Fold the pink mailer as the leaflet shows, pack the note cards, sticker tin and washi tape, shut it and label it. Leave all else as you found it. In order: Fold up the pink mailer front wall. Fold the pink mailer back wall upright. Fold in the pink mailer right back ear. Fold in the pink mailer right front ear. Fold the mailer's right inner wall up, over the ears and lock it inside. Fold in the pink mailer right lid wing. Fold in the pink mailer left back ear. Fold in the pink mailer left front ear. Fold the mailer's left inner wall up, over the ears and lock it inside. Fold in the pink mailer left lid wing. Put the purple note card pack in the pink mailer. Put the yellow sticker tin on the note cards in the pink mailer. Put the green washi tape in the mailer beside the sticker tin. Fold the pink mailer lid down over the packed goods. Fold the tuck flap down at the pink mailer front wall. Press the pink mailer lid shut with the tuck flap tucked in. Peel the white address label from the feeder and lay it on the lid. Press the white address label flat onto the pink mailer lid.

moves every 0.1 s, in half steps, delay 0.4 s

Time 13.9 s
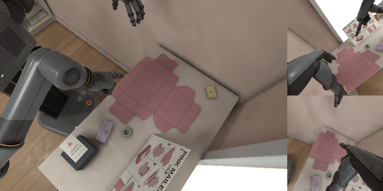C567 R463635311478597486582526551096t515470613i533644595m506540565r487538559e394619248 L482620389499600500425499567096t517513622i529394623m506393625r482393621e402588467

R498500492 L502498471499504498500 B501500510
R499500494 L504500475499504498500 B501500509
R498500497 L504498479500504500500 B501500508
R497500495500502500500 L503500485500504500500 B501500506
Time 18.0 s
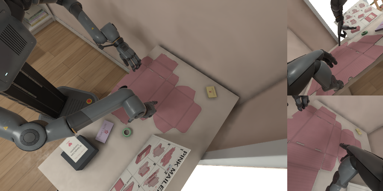C567 R501702307476596484581529551096t515470613i533644595m506540565r487538559e409640273 L484703380525593474433536564055t517489623i527418625m506418624r484417621e388655466

R503532498 L508536493
R502532496 L508536493
R501534497 L507536491
R501530497 L505534492
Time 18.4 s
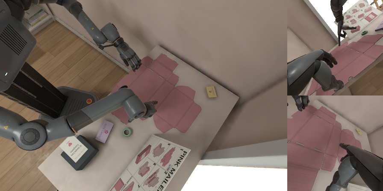C567 R501704307476596484581529551096t515470613i533644595m506540565r487538559e409641274 L484706380525593474433536564055t517489623i527418625m506418624r484417621e388656464

R502518499 L502522496
hold
hold
hold
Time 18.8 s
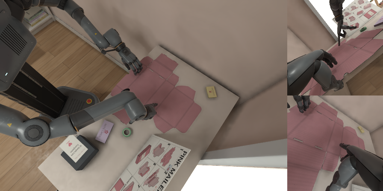C567 R501711307476596484581529551096t515470613i533644595m506540565r487538559e410643278 L486714378525593474433536564055t517489623i527418625m506418624r484417621e389661460

R499500498
hold
R499500498
hold
R497500499
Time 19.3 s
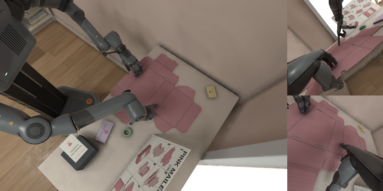C567 R502713306476596484581529551096t515470613i533644595m506540565r487538559e410643278 L486716378525593474433536564055t517489623i527418625m506418624r484417621e389661460

hold
hold
hold
R500504500
R500508500
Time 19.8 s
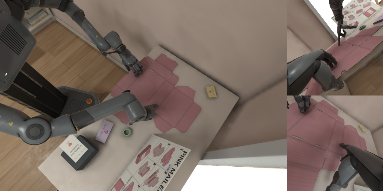C567 R501713306476596484581529551096t515470613i533644595m506540565r487538559e409643278 L486716378525593474433536564055t517489623i527418625m506418624r484417621e389661460

R500512500
R500512500i500503496
R499512498i501504493
R500512500i501504493
Ri501504493
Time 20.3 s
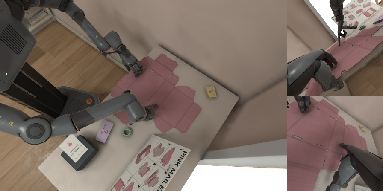C567 R501714306477596484581528551096t515470613i534645595m506540565r487538559e409643278 L486715378525593474433537564055t517489623i527418625m506418624r484417621e389661460

Ri501504493
R498506501
Ri500501497
Ri500499502
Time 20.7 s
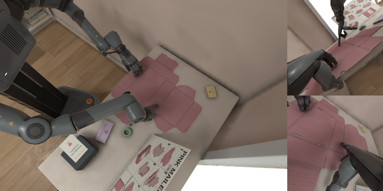C567 R501715306477596485582527551096t515470613i534648589m506540565r487538559e409644279 L486715378525593474433537564055t517489623i527418625m506418624r484417621e389661460

Ri500497505
Ri499494508
R500506500i499491512
R499510498i499489514
Ri499489514
R494512497i499488513
